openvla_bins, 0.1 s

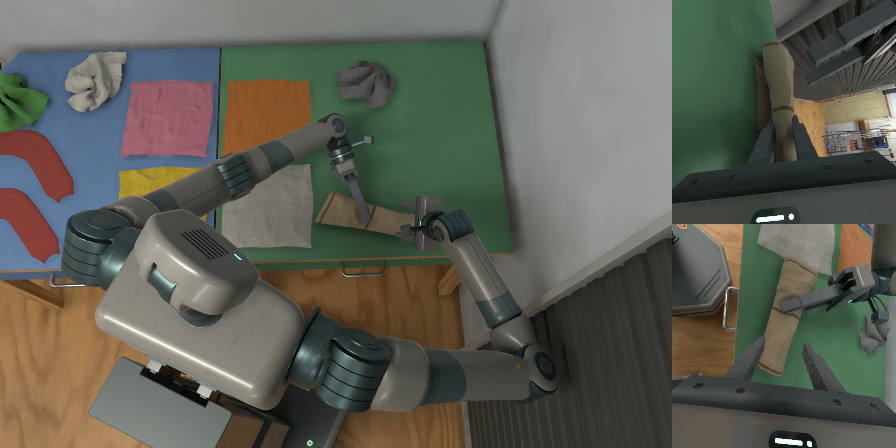R 172 -13 1535, -33 -9 94, 5 -100 -7, 70. L 83 -18 1603, 37 92 13, -2 14 -99, 27. Base. Camera 2357, 1 -34 -94

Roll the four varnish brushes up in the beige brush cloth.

128 128 128 128 128 128 140 128 128 127 131 128 128 73 128 128 128
